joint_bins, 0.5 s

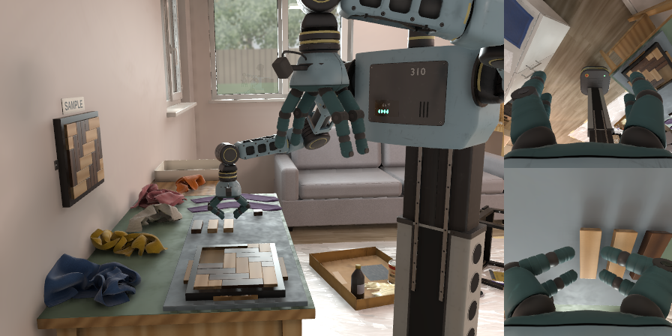R joints -41 38 38 102 51 -84 16, 229 -546 45, 1 1 -100, 80 -60 0, 29, tips 19 -23 109, 19 23 109, -19 23 109, -19 -22 109. L joints 104 19 -87 63 -82 102 -45, 560 108 396, 0 0 -100, 0 -100 0, 112, tips 19 66 131, 19 -66 131, -19 -66 131, -19 66 131. Torso joints 817. Camera 1074 536 491, -65 -74 -20, -75 66 -2

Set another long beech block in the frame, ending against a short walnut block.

129 128 128 124 129 128 127 66 128 128 128 128 128 128 128 128 128 128 128 128 128 128 128 128 128 128 128 255 128 128 128 128 128 128 128 128 128 128 128 128 128
